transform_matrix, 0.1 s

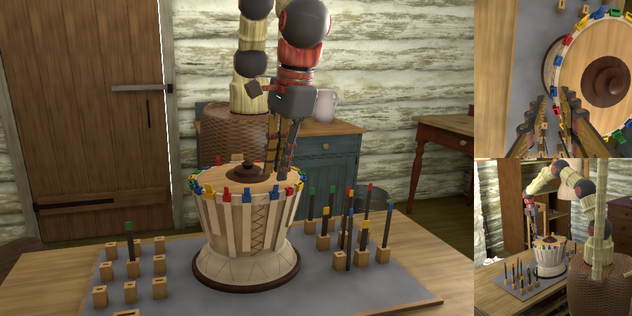R 625 -273 321, -17 -2 -98, -98 8 17, 22. Base. Camera 1141 -642 551, -84 44 -32, 47 88 0
matrix: -0.072 -0.982 -0.173 0.625 -0.997 0.077 -0.024 -0.273 0.036 0.171 -0.985 0.321; gripper: 0.022
base: 0.000 0.000 0.000

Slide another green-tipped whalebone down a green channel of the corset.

matrix: -0.081 -0.983 -0.164 0.613 -0.996 0.085 -0.016 -0.289 0.030 0.162 -0.986 0.327
